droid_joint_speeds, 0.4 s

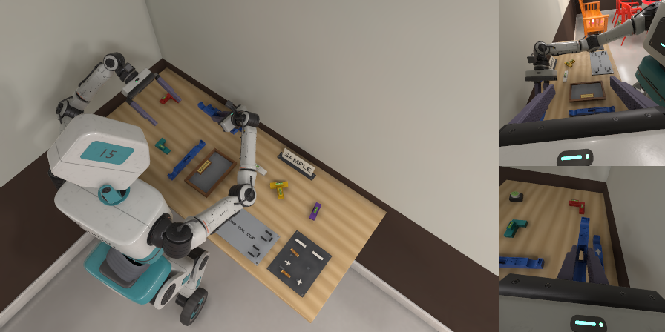R joints 65 17 -42 60 -93 74 -50, 641 -4 99, 18 76 -62, 97 -23 0, 23. L joints 78 44 -45 91 126 -85 139, 452 86 304, -10 -86 -51, -99 10 2, 128. Torso joints 268. Base. Camera -143 -633 1439, 41 25 -88, 49 -87 -2

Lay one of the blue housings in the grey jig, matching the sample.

[0.05, 0.00, 0.00, 0.01, 0.01, 0.04, 0.05, 0.90, 0.00, 0.00, 0.00, 0.00, 0.00, 0.00, 0.00, 0.00, -0.001, 0.000, 0.000, 0.000]
